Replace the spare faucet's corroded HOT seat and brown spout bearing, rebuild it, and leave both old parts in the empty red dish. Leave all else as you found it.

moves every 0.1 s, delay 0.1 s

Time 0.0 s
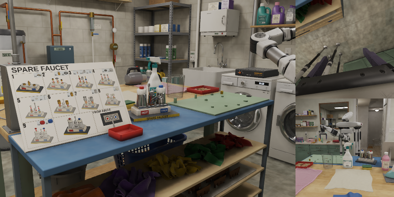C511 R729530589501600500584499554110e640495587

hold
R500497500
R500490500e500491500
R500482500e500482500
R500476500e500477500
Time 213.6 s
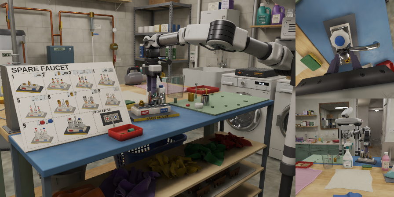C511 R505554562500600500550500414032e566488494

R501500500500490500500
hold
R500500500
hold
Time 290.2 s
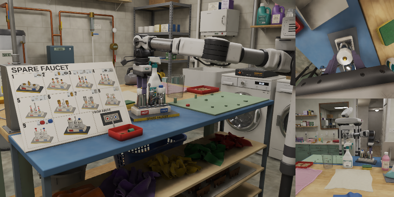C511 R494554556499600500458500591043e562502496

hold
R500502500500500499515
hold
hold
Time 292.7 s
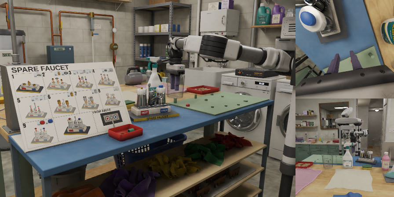C511 R538556589500600500458500591032e561499501

R533528525
R531527523
R525524518
R515519511
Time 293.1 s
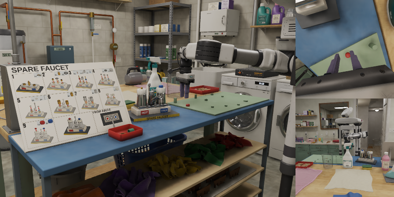C511 R552569600500600500458500591032e558504510

R507513506
hold
hold
hold
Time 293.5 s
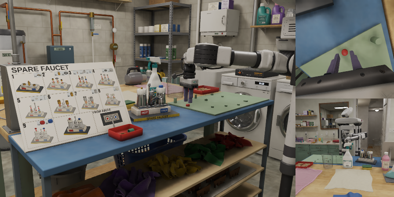C511 R556575604500600500458500591032e558507513

R500505499
R500511500
R500513500
R500511500
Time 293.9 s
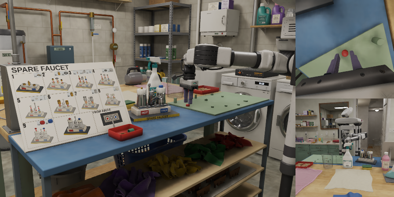C511 R556577603500600500458500591032e558508513

R500507500
hold
hold
hold
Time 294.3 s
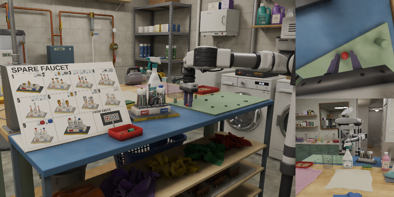C511 R556580603500600500458500591032e557510513

R500500500500500500468
hold
hold
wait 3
R499496500
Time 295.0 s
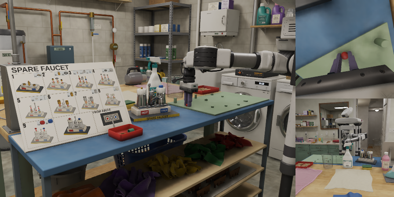C511 R556580603500600500458500591020e557510513

R499490499
R494482495
R486474489
R477470483
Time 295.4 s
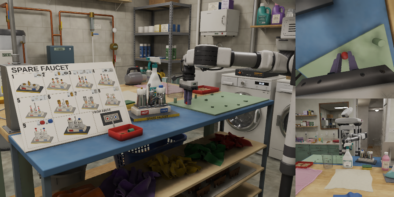C511 R555576603500600500458500591020e558507512

R470470477
R466470474
R465471474e505492482
R465471474
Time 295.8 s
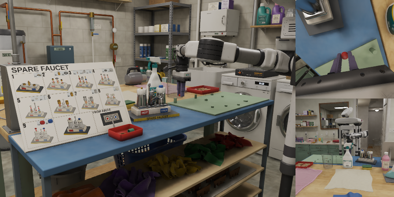C511 R543563593500600500458500591020e560501504

R464472474
R464471474
R465471473
R464475473
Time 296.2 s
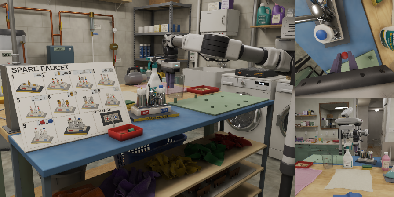C511 R527550582500600500458500591020e562497498

R462482472
R460489470
R458494469
R460500470
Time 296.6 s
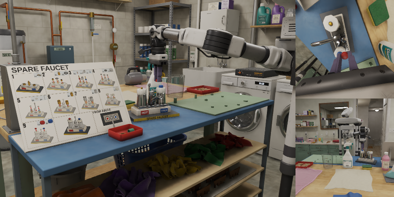C511 R511541569500600500458500591020e563495496

R464505473
R472508480
R484510489
R493508495
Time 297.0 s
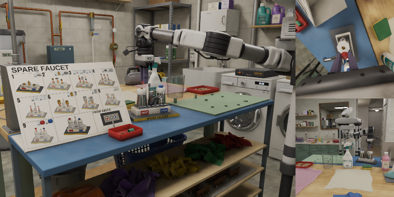C511 R495543558500600500458500591020e562496497

hold
hold
hold
R500503501
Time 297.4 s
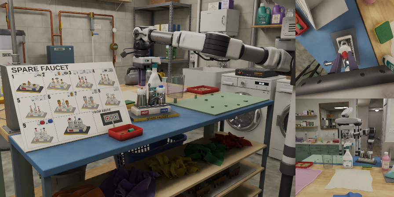C511 R494545556500600500458500591020e562497497

R500506501
R500507501
R500506500
R500506500
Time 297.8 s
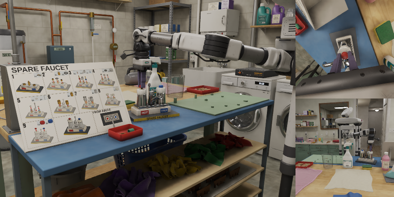C511 R494547557500600500458500591020e562498497

R500506500
R500505500
R500507500
hold
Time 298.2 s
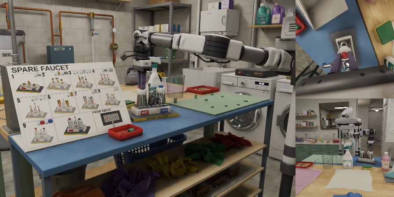C511 R494548556499600500458500591020e562499497

R500507500500500499500
hold
hold
R500503500
R500501500500500499512
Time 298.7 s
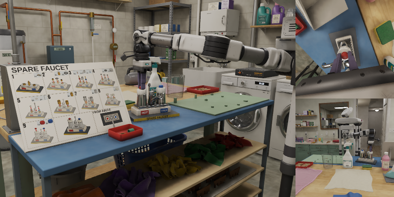C511 R494548557500600500458500591020e562499497

R500500500
R501500500500500500500
hold
R500498500
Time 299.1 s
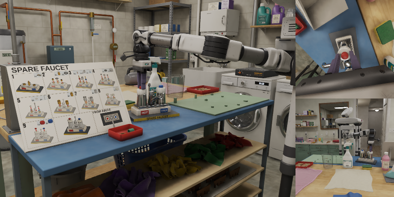C511 R494548557500600500458500591032e562499497

R500493500
R500485501
R500471500
R500459500
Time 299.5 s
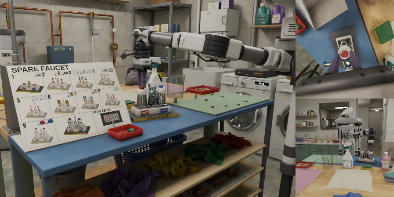C511 R494545557500600500458500591032e562498497

R500454500
R500456500
R500467500
R500479500
